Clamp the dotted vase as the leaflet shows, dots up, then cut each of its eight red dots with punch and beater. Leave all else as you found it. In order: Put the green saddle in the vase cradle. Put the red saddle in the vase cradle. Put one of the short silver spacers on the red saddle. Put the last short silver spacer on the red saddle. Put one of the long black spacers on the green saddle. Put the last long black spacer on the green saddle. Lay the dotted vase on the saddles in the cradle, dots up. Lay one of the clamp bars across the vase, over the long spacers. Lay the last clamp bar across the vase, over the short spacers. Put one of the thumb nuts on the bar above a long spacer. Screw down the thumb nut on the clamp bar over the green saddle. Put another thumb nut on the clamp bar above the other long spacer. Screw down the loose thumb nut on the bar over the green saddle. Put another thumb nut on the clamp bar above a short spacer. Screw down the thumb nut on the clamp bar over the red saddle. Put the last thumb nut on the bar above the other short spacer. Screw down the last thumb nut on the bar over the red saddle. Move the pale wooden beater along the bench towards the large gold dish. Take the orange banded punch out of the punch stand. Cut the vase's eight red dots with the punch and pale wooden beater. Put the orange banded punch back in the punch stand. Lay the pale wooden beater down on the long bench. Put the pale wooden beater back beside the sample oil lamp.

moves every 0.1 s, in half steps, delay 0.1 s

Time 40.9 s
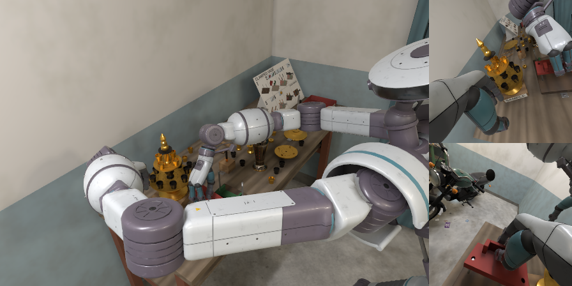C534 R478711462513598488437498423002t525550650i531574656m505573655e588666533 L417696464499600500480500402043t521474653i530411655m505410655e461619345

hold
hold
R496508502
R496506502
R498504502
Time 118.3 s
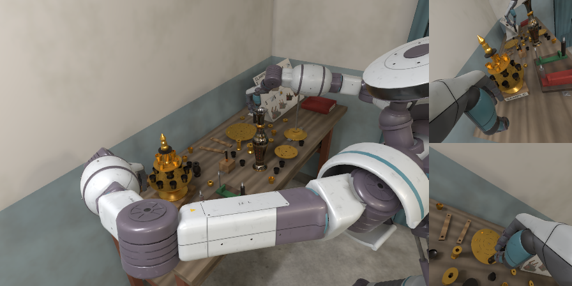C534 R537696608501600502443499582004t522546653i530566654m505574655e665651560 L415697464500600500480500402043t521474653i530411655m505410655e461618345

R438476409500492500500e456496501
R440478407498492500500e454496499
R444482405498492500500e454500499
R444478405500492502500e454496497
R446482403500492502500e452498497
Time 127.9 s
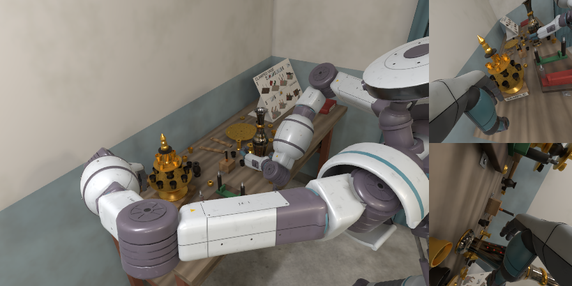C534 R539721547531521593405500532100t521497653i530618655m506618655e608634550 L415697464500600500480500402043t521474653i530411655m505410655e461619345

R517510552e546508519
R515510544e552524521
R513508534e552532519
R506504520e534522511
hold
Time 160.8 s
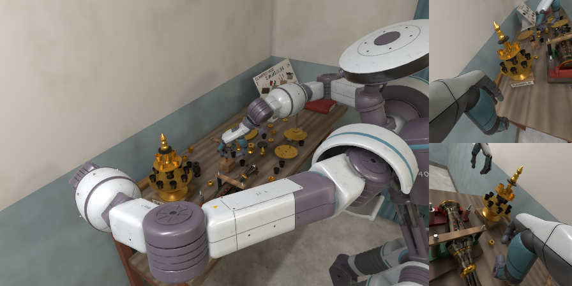C534 R506708525497600500400497507015t524533633i526583635m509554593e627660592 L404697449500600500501500400043t521474653i530411655m505410655e474618342

R487506566502538500500e500500500
R487508566502538500500e498500500
R487508566502538500500e496504498
R487508566502538500500e494506498
R487510566502540500500e490506496
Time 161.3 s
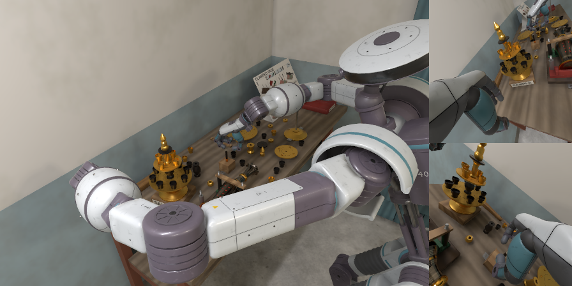C534 R503709543497600502409496541015t524533633i526583635m509554593e628661592 L404697449500600500501500400043t521474653i530411655m505410655e474618342

R485514568502540500500e488508496
R483512568502538500500e486508496
R485514566500538500500e484510494
R485514568502538500500e482508494
R485514568502538500500e478508492
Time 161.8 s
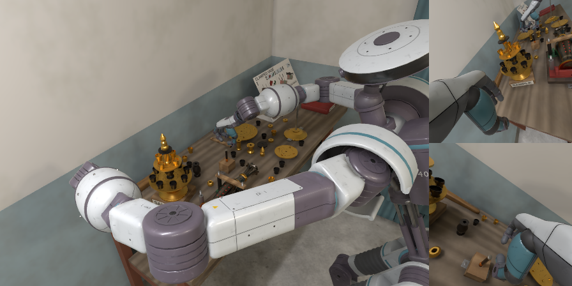C534 R499712559497600502427497568015t524533633i526583635m509554593e625663591 L404697449500600500501500400043t521474653i530411655m505410655e474618342

R485516566502540500500e474510493
R483516566502540500500e472508491
R483520566502538500500e470510489
R483518564502538500500e468510489
R485522562500538500500e468510489
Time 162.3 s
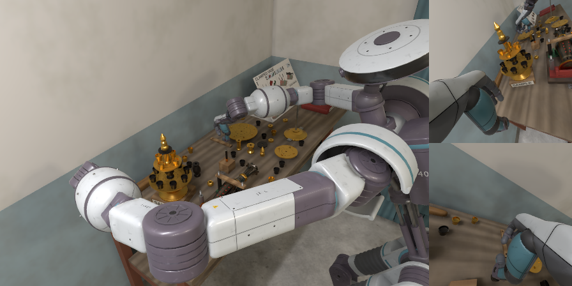C534 R495717579498600504458496591015t524533633i526583635m509554593e619666589 L404697449500600500501500400043t521474653i530411655m505410655e474618342

R485522562500538500500
R485520562502540500500
R485524560502540500500
R485524558502538500500
R487524556502538500500
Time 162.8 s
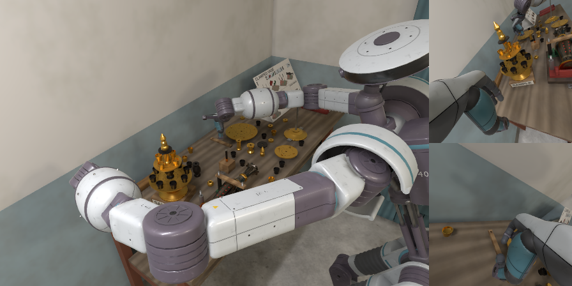C534 R491723596500600503494497600015t524533633i526583635m509554593e609669585 L404697449500600500501500400043t521474653i530411655m505410655e474618342

R487524554502538500500e454504479
R489524552500538500500e452502479
R489522550500538500500e449504475
R489524546502538500500e447506471
R491524544502538500500e445504469
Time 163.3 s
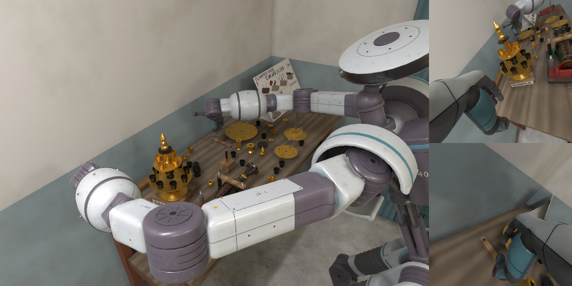C534 R488729610501600503529497596015t524533633i526583635m509554593e597671579 L404697449500600500501500400043t521474653i530411655m505410655e474619342

R493526540502538500500e445502465
R493522534502538500500e445500463
R495520526500536500500
R498522516500528500500
R498520508502516500500
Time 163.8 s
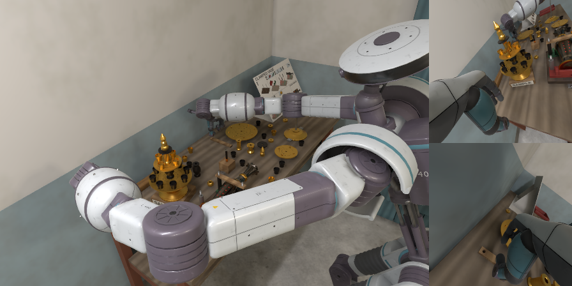C534 R487735619502600502559497580015t524533633i526583635m509554593e582671570 L404697449500600500501500400043t521474653i530411655m505410655e474618342

R500518502502508500500
hold
hold
hold
hold
R492516500
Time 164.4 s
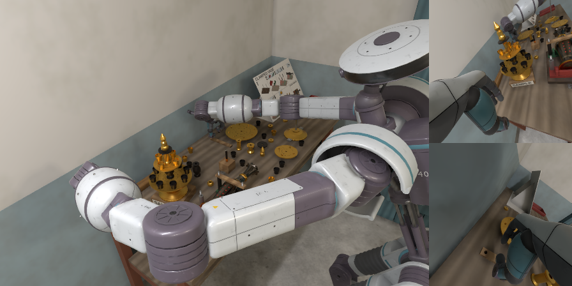C534 R487738620502600503564497577015t524533633i526583635m509554593e579672567 L404697449500600500501500400043t521474653i530411655m505410655e474618342

R486530500
R488540500
R494540502
R498536500
R500526500
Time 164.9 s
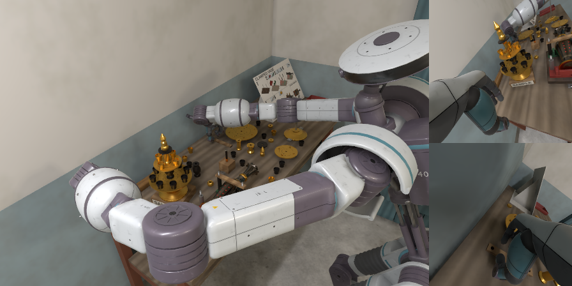C534 R484745620502600502564497577015t524533633i526583635m509554593e574674563 L404697449500600500501500400043t521474653i530411655m505410655e474618342

R502512500
R500504500
hold
hold
hold
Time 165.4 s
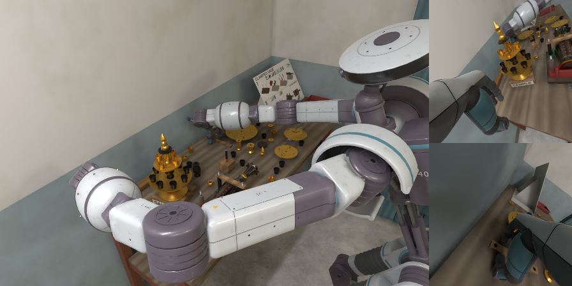C534 R484749620502600503564497577015t524533633i526583635m509554593e574676562 L404697449500600500501500400043t521474653i530411655m505410655e474618342

R500502500
hold
R500504500
Rt500501500i500499500
R500504500t500504500i500495500
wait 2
Rt500502501i500496501
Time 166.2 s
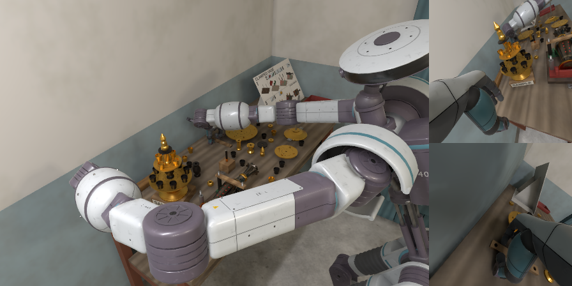C534 R484749620502600503564497577010t524536633i526579635m509554593e574676562 L404697449500600500501500400043t521474653i530411655m505410655e474618342

Ri500496501
Rt500502501i501496501
Rt500503500i501495500
Rt500501499i500498499
R500504500t500504497i500496497m500500497
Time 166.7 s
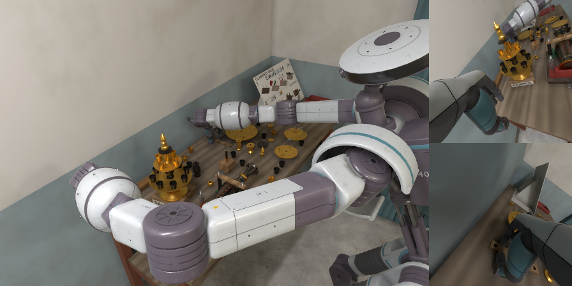C534 R484749620502600503564497577006t524538634i527575636m509554593e574676562 L404697449500600500501500400043t521474653i530411655m505410655e474618342

Rt501507496i501493496m500499496
Ri501494497
Rt501507498i501492498m500500496
Rm500500496
Rm500500496
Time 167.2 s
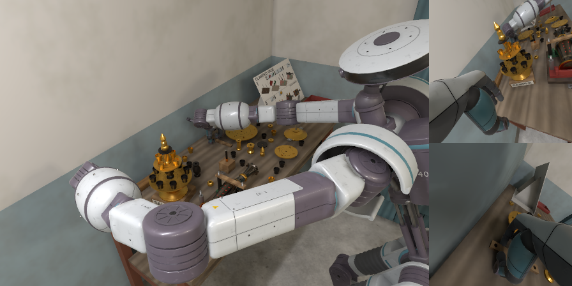C534 R484749620502600503564497577005t524539632i527574635m509554587e574676562 L404697449500600500501500400043t521474653i530411655m505410655e474618342

R500500500i501493497m500500496
R500486498500496500500
R498472496500492500500t501508497m500500496
R492468488500482500500
R485474476498472498500m500501497
